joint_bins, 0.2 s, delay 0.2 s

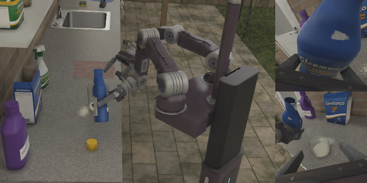R joints 0 73 50 63 74 -119, 574 35 170, 0 86 -51, 100 0 -1, 110. L joints -24 61 111 -76 72 -44, 425 289 137, 22 92 -34, 74 -38 -55, 100. Torso joints 806. Camera -743 1357 1095, 57 -67 -48, -74 -67 6

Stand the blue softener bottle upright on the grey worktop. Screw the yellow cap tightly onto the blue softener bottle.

128 128 128 128 128 128 255 132 127 125 137 126 149 209 128
